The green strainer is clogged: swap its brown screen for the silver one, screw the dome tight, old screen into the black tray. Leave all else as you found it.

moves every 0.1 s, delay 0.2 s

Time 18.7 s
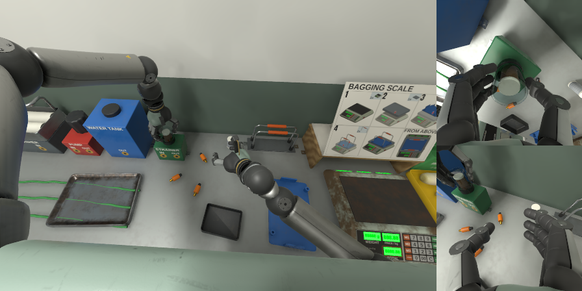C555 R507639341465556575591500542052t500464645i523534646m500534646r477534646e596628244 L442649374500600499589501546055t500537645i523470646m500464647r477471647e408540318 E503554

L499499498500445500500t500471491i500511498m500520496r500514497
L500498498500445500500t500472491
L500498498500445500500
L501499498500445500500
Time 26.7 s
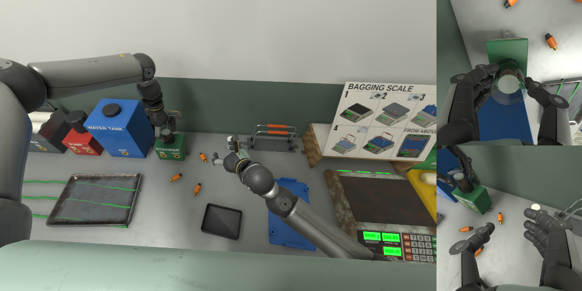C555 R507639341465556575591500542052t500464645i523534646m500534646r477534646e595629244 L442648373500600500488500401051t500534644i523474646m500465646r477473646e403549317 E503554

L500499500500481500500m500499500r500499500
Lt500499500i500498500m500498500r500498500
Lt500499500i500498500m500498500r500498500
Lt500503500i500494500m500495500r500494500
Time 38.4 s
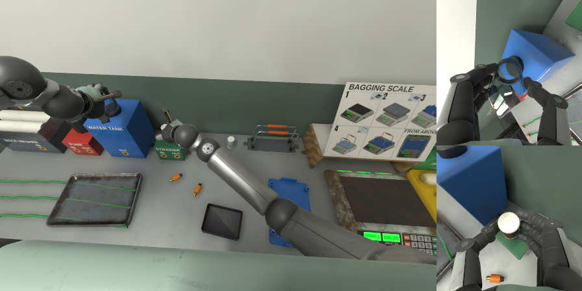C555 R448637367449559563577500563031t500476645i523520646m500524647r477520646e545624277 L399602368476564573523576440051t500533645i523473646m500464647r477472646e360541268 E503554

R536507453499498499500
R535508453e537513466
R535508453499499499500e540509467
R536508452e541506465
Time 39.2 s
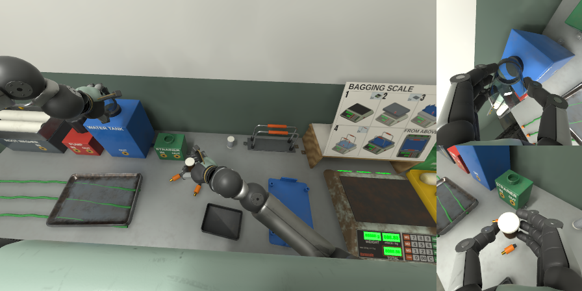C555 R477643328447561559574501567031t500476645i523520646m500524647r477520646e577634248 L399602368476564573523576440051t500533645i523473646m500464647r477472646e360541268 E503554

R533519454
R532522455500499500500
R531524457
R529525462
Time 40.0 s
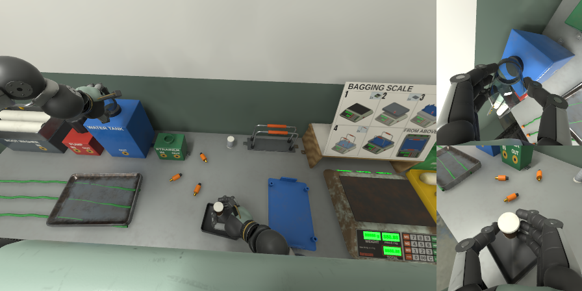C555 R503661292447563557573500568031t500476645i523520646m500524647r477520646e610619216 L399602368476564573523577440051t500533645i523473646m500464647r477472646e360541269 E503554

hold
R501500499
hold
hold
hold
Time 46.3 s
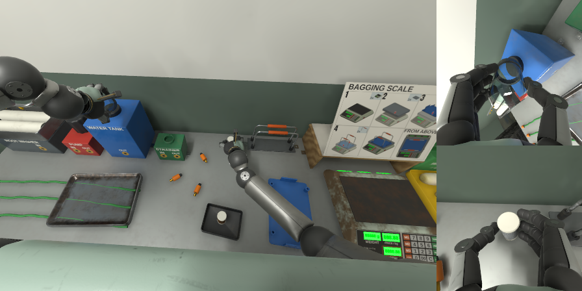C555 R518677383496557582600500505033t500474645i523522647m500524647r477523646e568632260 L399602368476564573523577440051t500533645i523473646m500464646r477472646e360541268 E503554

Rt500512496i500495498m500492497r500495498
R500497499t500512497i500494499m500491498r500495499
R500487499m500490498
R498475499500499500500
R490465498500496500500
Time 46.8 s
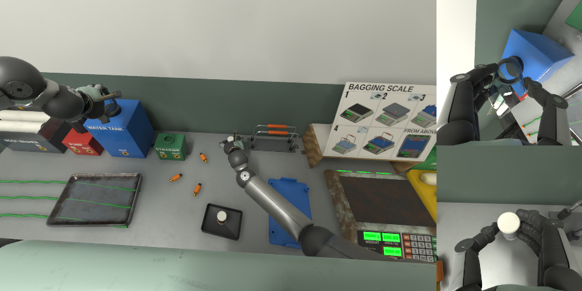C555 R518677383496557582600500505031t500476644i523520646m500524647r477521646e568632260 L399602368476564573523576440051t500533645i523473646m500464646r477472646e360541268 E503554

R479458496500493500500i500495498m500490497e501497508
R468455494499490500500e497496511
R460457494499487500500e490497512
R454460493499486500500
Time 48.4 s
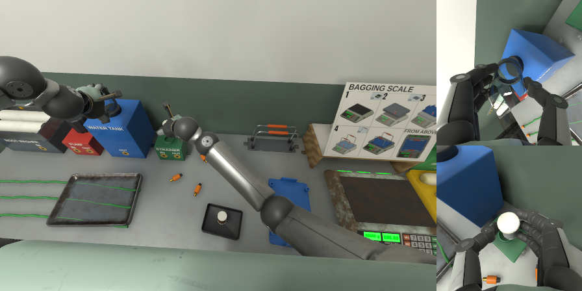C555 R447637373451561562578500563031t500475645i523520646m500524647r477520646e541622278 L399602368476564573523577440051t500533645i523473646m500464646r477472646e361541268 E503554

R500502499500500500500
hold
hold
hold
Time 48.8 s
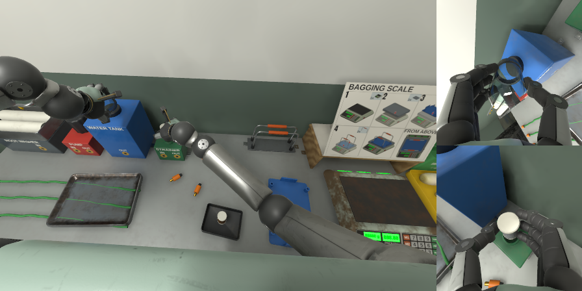C555 R444642373450561561578500563031t500475645i523520646m500524647r477520646e540621279 L399602368476564573523577440051t500533645i523473646m500464646r477472646e360541268 E503554

hold
R501498498
hold
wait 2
R502500499
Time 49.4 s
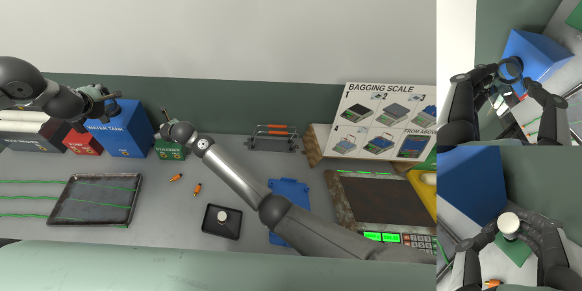C555 R444642373450562561577500563031t500475645i523520646m500524647r477520646e540621279 L399602368476564573523577440051t500533645i523473646m500464646r477472646e360541268 E503554

R502502499
R502504498
R502504498
R502505499
R501505499t500512496i500496500m500490497r500498500
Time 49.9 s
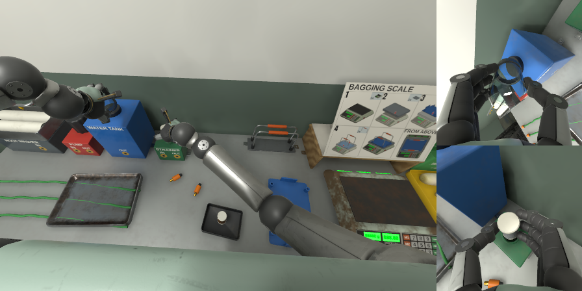C555 R445643373450562561577500563031t500475645i523520646m500524647r477520646e541622278 L399602368476564573523576440051t500533645i523473646m500464646r477472646e360541268 E503554

R501504498
R501504498
R502504499
R502504499
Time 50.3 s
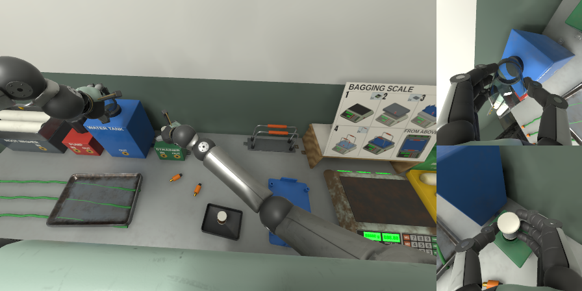C555 R445646373450562561577500563031t500476644i523520647m500524647r477520646e541622278 L399602368476564573523576440051t500533645i523473646m500464646r477472646e360541268 E503554

R501505499
R501505499
R501504499
R501504499
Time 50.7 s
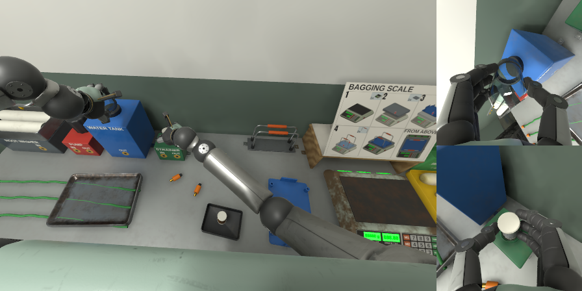C555 R445648373450562561578500563031t500476644i523520647m500524647r477520646e541622277 L399602368476564573523577440051t500533645i523473646m500464646r477472646e360541268 E503554

R501505499
R501504499
R501499499
hold
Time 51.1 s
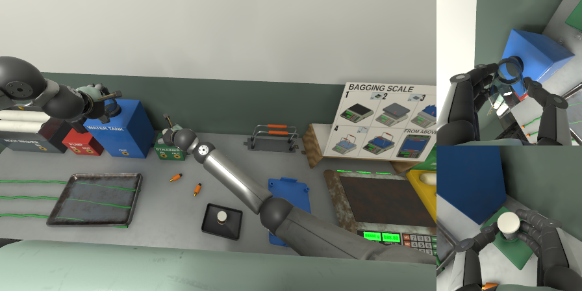C555 R445650373450561561577500563031t500476644i523520647m500524647r477520646e541623277 L399602368476564573523577440051t500533645i523473646m500464646r477472646e360541268 E503554

hold
hold
hold
hold
R500498498t500510497i500496498m500491497
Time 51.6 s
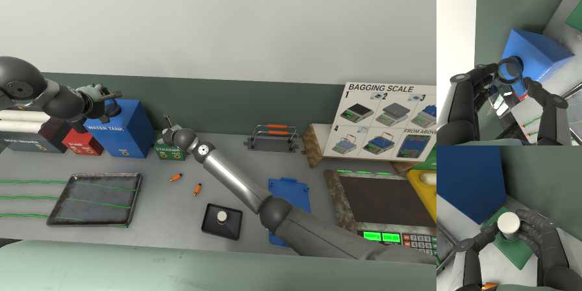C555 R445650373450562561577500563031t500476644i523520647m500524647r477520646e541622277 L399602368476564573523576440051t500533645i523473646m500464646r477472646e360541268 E503554

Rt500504499i500498499m500496499r500499500
R500498499t500499500i500501500m500501500r500501500
hold
Rt500499500i500501500m500501500r500501500
R502497498t500499500i500501500m500501500r500501500 L503499499499500500500
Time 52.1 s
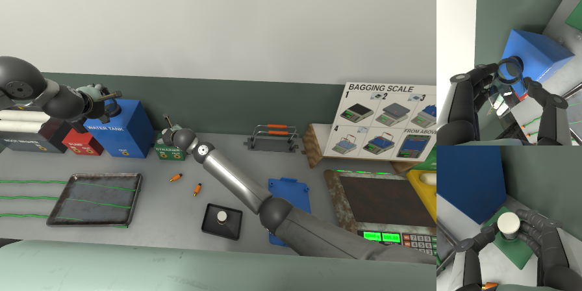C555 R444650373450562561577500563032t500475645i523520647m500525647r477520646e541622277 L399602368476564573523576440051t500533645i523473646m500464646r477472646e360541268 E503554

R506493493t500498500i500503500m500502500r500503500 L510502500495500498500
R512487487t500494500i500507500m500505500r500508500 L520505502490500497500
R517481481t500490500i500512500m500508500r500511500 L532508503484500495500
R521478476t500498500i500503500m500500499r500503500 L542511505478500493500
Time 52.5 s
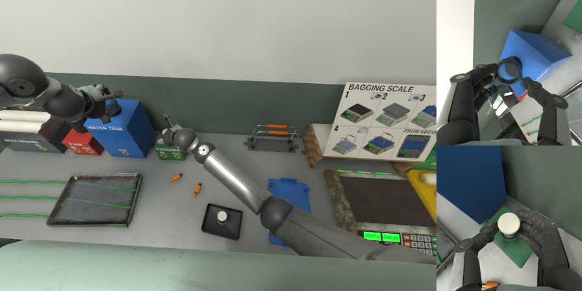C555 R446649372450562561577500563035t500473645i523522647m500526647r477522646e542623276 L401603368477567571524574437051t500533645i523473646m500464646r477472646e362539271 E503554

R524477473t500497500i500503499m500501499r500503500 L548514506474500492500e541478553
R526476470t500496500i500504499m500503499r500504500 L550516506473500491500e546482551
R528476466t500492500i500508500m500508500r500508500 L550516506472500491500
R530476462t500489500i500511500m500511500r500511500e516512473 L548517505473500491500i500509499r500513497e554495546
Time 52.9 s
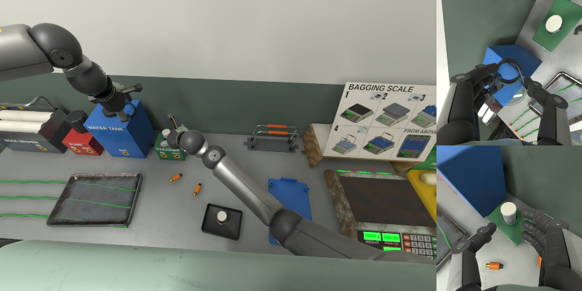C555 R453640362450561561577500563044t500468645i523529647m500530646r477529646e549628269 L417609370485587547530549418051t500533645i523473646m500464646r477472646e375530290 E503554

R532476461t500488500i500512500m500512500r500512500e512512469 L540519504477499491500e550498537
R533476461t500487500i500512500m500512500r500512500e504511464 L529521503483500493500e541506528
R529479464t500487500i500512500m500512500r500512500e495510462 L517524501490500496500
R524482469t500489500i500511500m500510500r500510500e486507462 L509528499
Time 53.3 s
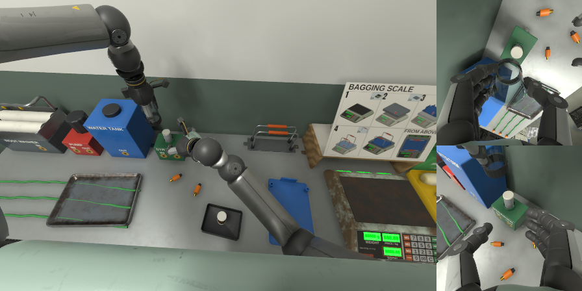C555 R466630346450561561577500563063t500459645i523539646m500540646r477539646e556634257 L437618372497600509534510407051t500533645i523473647m500464646r477472646e396527309 E503554

R518487477t500493500i500507500m500506500r500507500e483504468 L504529499t500476493i500508498r500512496
R512491485e484501478 L501529499
R507496493 L501530500e501522505
R502499498 L501529500e503520505
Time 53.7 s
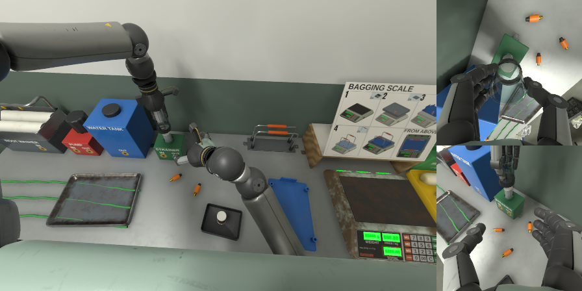C555 R476622334450561561577500563086t500447645i523551647m500551646r477550647e552637242 L442628373500600500535500406051t500533645i523473647m500464646r477472646e403533315 E503554

L501524500r500512497e503517504
L501517499t500475493e503512503
L501508498
hold
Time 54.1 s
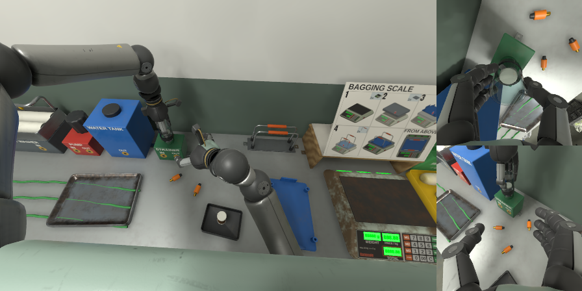C555 R478621332450562561577500563089t500445645i523553647m500552646r477553647e551637239 L442643373500600500535500406051t500533645i523473647m500465646r477473646e404541316 E503554

hold
hold
hold
hold
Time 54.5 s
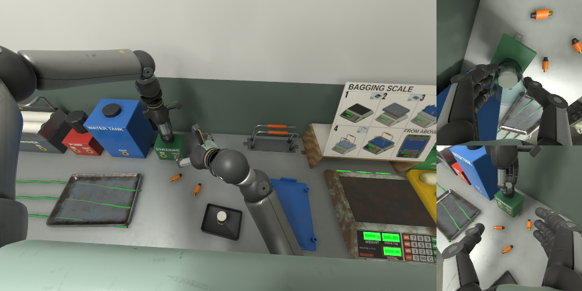C555 R478621332450562561577500563089t500445645i523553647m500552646r477553647e551637239 L442645373500600500535500406051t500533645i523473647m500465646r477473646e404542317 E503554

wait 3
L501500498500501500500
L501501499500503500500
L501502499500506500500
L501502499501509500500
L501502499501513500500
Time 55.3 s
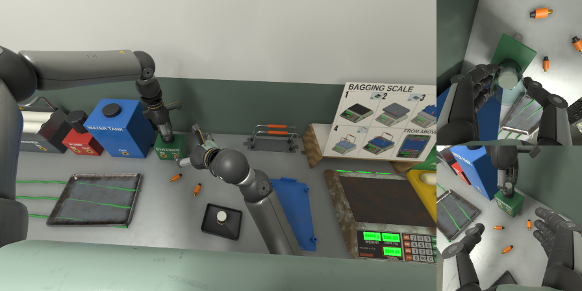C555 R478621332450562561577500563089t500445645i523553647m500552646r477553647e551637239 L442646373501600500532500405051t500533645i523473647m500465646r477473646e404542317 E503554

L500502499500519500500
L500502499500526500500
L500502499500533500500
L500503499500539500500
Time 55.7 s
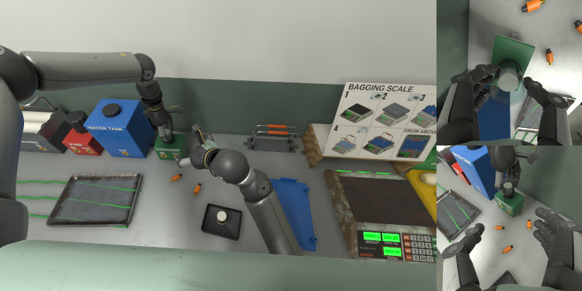C555 R478621332450562561577500563089t500445645i523553647m500552646r477553647e551637239 L442647373501600500508500400051t500533645i523473647m500465646r477473646e405542317 E503554

L500503499500542500500
L500503499500543500500
L500502499500544500500
L500502500500545500500
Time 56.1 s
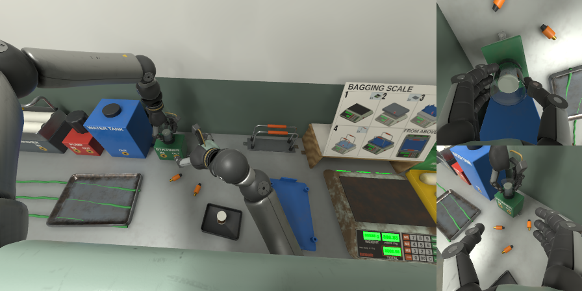C555 R478621332450562561577500563089t500445645i523553647m500552646r477553647e551637240 L442648373501600500450501413051t500533645i523473646m500465646r477473646e406540318 E503554

L500502500501545500500
L500502500501544500500
L501502500500544500500
L501502500500545500500
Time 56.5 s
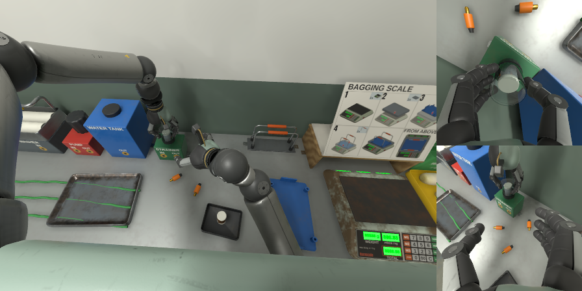C555 R478621332450562561577500563089t500445645i523553647m500552646r477553647e551637240 L442648374501600500407501463051t500533645i523473646m500465646r477473645e408537318 E503554

L501502500500545500500
L501502500500545500500
L502502500500544500500
L502502499501545500500i500508498r500511498
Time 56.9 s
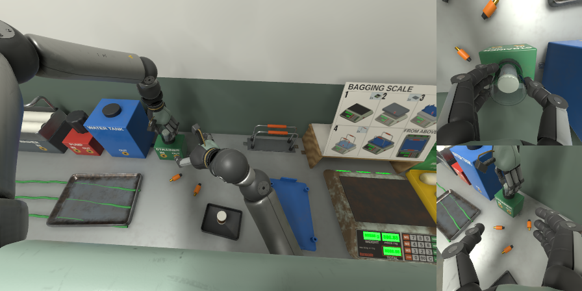C555 R478621332450562561577500563089t500445645i523553647m500552646r477553647e551637240 L442648374500600499404500530051t500533645i523473646m500465646r477473645e411534319 E503554

L502502499500545499500
L502502499500545499500
L502502499500544500500
L503502499500544500500
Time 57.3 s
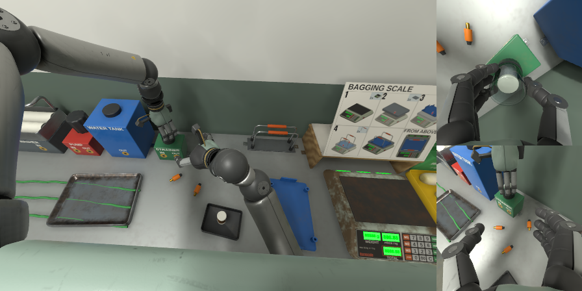C555 R478621332450562561577500563089t500445645i523553647m500552646r477553647e551637240 L442648374500600499444501583051t500533645i523473646m500465646r477473646e415530319 E503554

L503502498500544500500
L502502498500545500500
L502502498500545500500
L502502497500545500500
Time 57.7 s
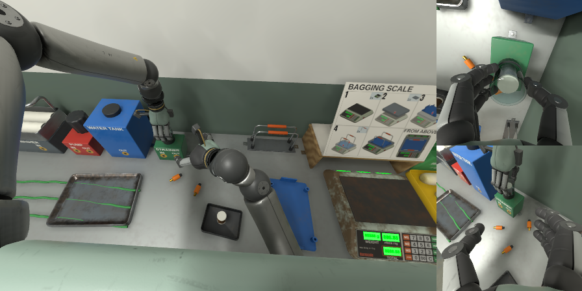C555 R478621332450562561577500563089t500445645i523553647m500552646r477553647e551637240 L442648374499600500508500600051t500533645i523473646m500465646r477473646e417528319 E503554

L502502497499544500500
L502503497499545500500
L502502497500545499500
L502502497500545499500
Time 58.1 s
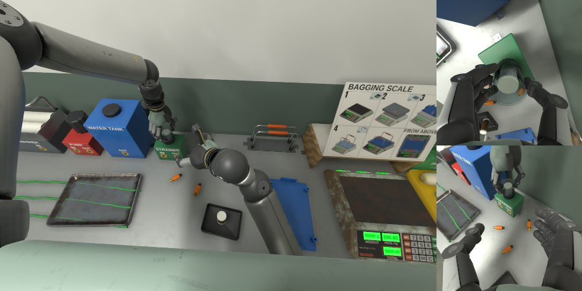C555 R478621332450562561577500563089t500445645i523553647m500552646r477553647e551637240 L442648374499600500569501573051t500533645i523473646m500465646r477473646e417528319 E503554

L501503497500545500500
L501503496500545500500
L501502496500544500500
L500502497500544500500
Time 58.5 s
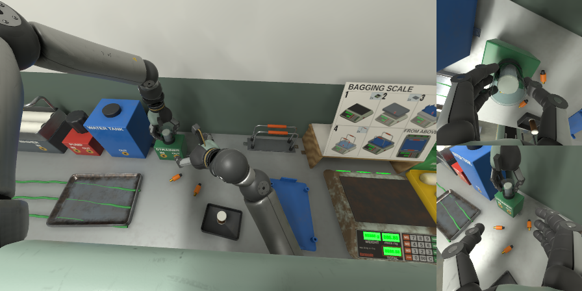C555 R478621332450562561577500563089t500445645i523553647m500552646r477553647e551637240 L443648374500600501599500513051t500533645i523473646m500465646r477473646e417528319 E503554

L500502497499544500500
L500502497500533500500
L500502497500515500500
hold
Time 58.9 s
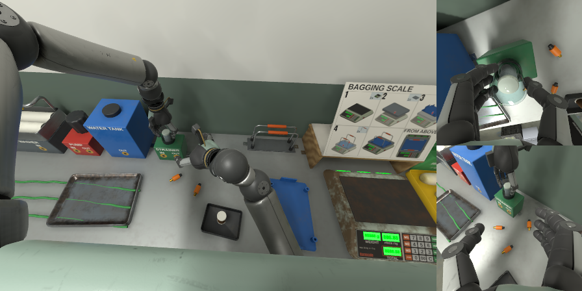C555 R478621332450562561577500563089t500445645i523553647m500552646r477553647e551637240 L443648374500600501587500450051t500533645i523473646m500465646r477473646e416528319 E503554

hold
Lt500482496i500506499m500515497r500507499e497507501
Lt500495499i500502499m500505499r500502499
Lt500501500i500499500m500499500r500499500
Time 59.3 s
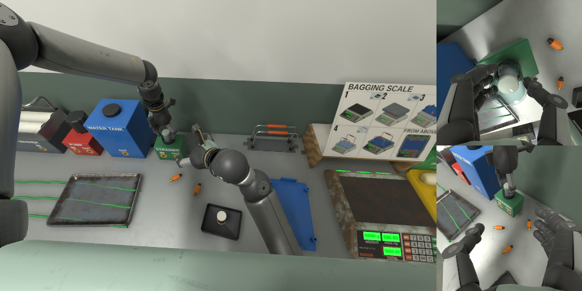C555 R478621332450562561577500563089t500445645i523553647m500552646r477553647e551637240 L443648374500600501583500444051t500533645i523473646m500465646r477473646e416528318 E503554

hold
Li500499500m500499500r500499500
L501501497500496500500t500501500i500499500r500499500e498509502
L501501498500477500500t500503500i500496500m500497500r500497500e487523501
L501500499500456500500t500506500i500491500m500494500r500491500e478535499
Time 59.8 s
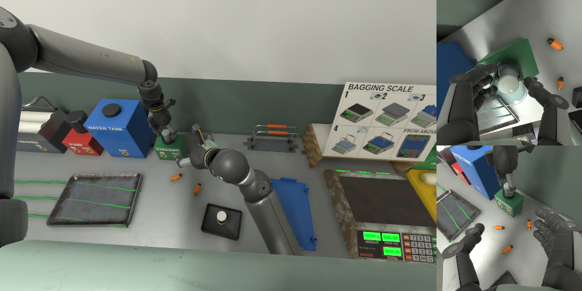C555 R478621332450562561577500563089t500445645i523553647m500552646r477553647e551637240 L442649373500600501583500444055t500535645i523472646m500463646r477471646e415529318 E503554

L499500498499445500500t500505500i500488500m500494500r500490500e482535499
L499499499499444500500t500503500i500492501m500496501r500493501
L500499499500445501500t500501500i500497501m500500501r500498501
L502498499500446501500i500501500m500503500
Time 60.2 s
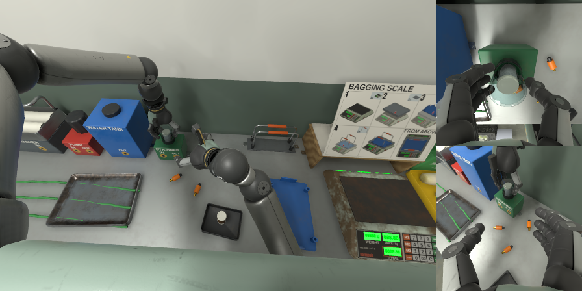C555 R478621332450562561577500563089t500445645i523553647m500552646r477553647e551637239 L443649373500600501599500485061t500538645i523467646m500459646r477466646e407540318 E503554

L501499499500445500500m500504500r500501500e498510500
L500499500500445500500m500504500
L500499499500444500500m500503500
L501499499500445500500
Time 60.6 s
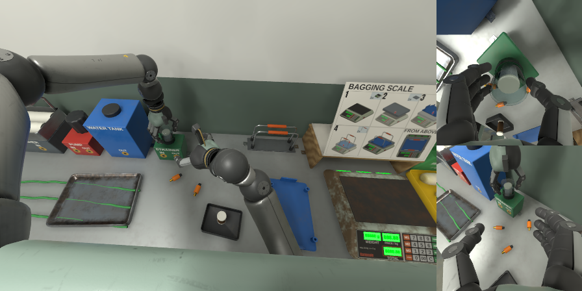C555 R478621332450562561577500563089t500445645i523553647m500552646r477553647e550637239 L442649373500600500571501571063t500540645i523462647m500459647r477462647e405545317 E503554

L502499499500446501500e503504502
L501499499500445501500m500501500e503501502
L501498499500445500500e502497501
Re497500499 L500500498500445500500
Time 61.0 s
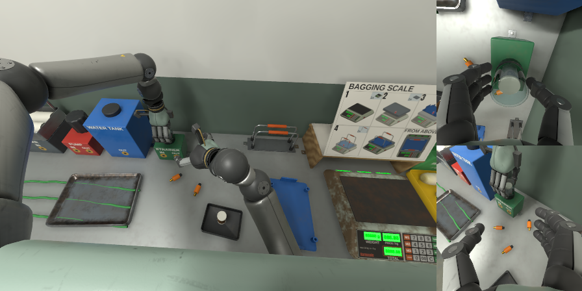C555 R478621332450562561577500563089t500445645i523553647m500552646r477553647e551637239 L442649373500600499494501600061t500540645i523462647m500461647r477462647e405549317 E503554

L501499499500445500500e501500501
L500500499500445500500
L501497500500445500500e501502500
L501500498499445500500e503499501
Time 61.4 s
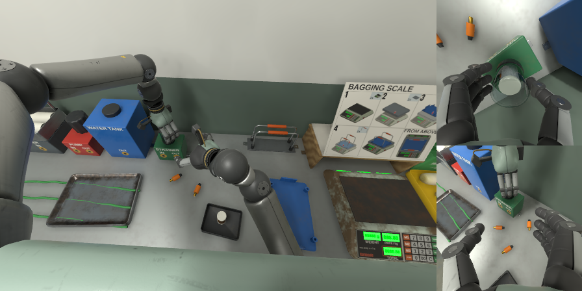C555 R478621332450562561577500563089t500445645i523553647m500553646r477553647e551637239 L442649373500600499422501563060t500540645i523462647m500462647r477462647e404549317 E503554

L502498499500446500500
Re498499500 L501498499500446501500e501501501
L500499498500445500500e500500500
Re497500499 L501499499500445500500e501500501
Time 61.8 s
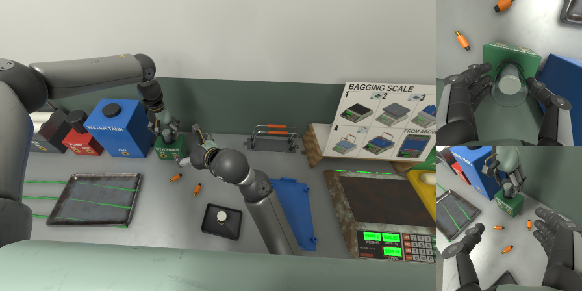C555 R478621332450562561577500563089t500445645i523553647m500552646r477553647e551637239 L442649373501600500401501485060t500540645i523462647m500462647r477462647e404550317 E503554

L501500499500445500500e501502501
L501499498500445500500t500498500i500502500m500502500r500502500e500503500
L501498499500445500500t500495500i500505500m500505500r500505500e501501501
L501499499500449500500m500509500e502498502
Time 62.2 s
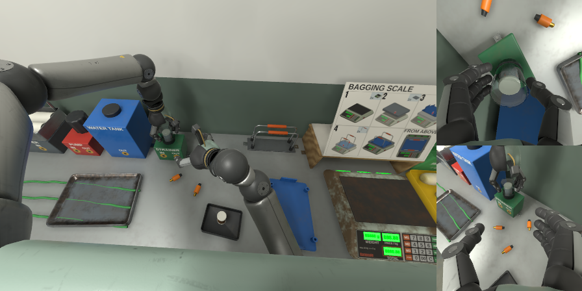C555 R478621332450562561577500563089t500445645i523553647m500553646r477553647e551637239 L442649373501600500445500416060t500540645i523462647m500462647r477462647e403550317 E503554

L501499498500469500500t500495500i500505500m500505500r500505500
L501498498500489500500t500500499i500505500m500500499r500505500
L501499498i500505500r500505500
L501499499t500495499i500502499m500504499r500502499
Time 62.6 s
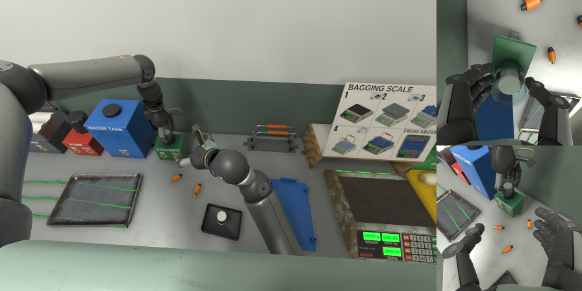C555 R478621332450562561577500563089t500445645i523553647m500553646r477553647e552637239 L442649373501600501510501401054t500537645i523467647m500465647r477466647e403550316 E503554

L501499499500504500500t500483497i500506499m500510499r500506499
L501499499500523500500t500473493i500510497m500516498r500511497
L501499499500544500500t500472491i500512497m500517497r500512497
L501499500501553500500t500471491i500513497m500520496r500512497e505489502
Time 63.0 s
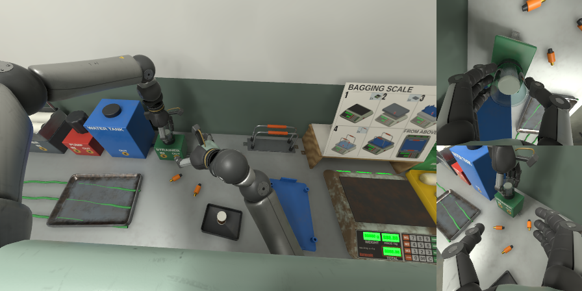C555 R478621332450562561577500563089t500445645i523553647m500553646r477553647e552637239 L442649373501600500510500400053t500535644i523471646m500464646r477471646e403550317 E503554

L501498500501555500500m500521496
L501498500500556500500
L502498500500556500500e511488504
L502498499500555500500
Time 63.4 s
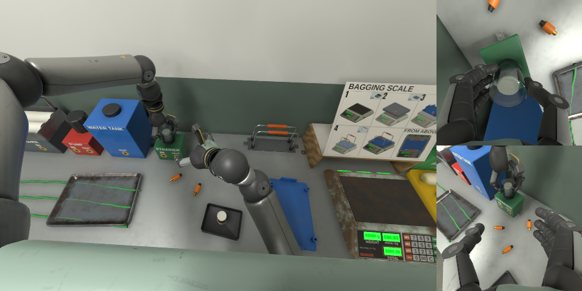C555 R478621332450562561577500563089t500445645i523553647m500553646r477553647e550637239 L442649373501600500441501419051t500533644i523473646m500464646r477473646e404545317 E503554

L502499499501556500500e506494502
L502499499501555500500e502501501
L502498498500554500500
L503498498500554500500e504502502
